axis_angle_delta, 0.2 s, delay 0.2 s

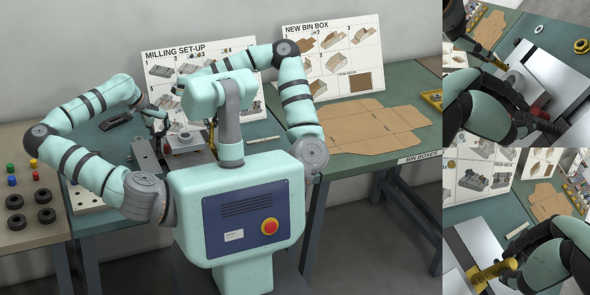R 471 -84 128, 0 0 -100, 29 -96 0, 9, tips 11 27 104, 20 49 105, 5 48 104. L 472 93 128, 0 -1 -100, 6 100 -1, 9, tips 17 -27 104, 20 -49 104, 6 -50 105. Base. Camera -892 449 1135, 74 -31 -60, -36 -93 4

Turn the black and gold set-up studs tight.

right position: 0.1 0.1 0.0; rotation: 0.00 0.00 1.00 35.8; gripper: 1.7; thumb: 0.0 -0.4 0.0; index: 0.0 0.4 0.0; middle: 0.0 0.4 0.0
left position: 0.1 0.0 -0.1; rotation: 0.00 0.01 1.00 35.7; gripper: 1.6; thumb: -0.1 0.4 0.0; index: 0.0 -0.3 0.0; middle: 0.0 -0.3 0.0
base: 0.0 0.0 0.0
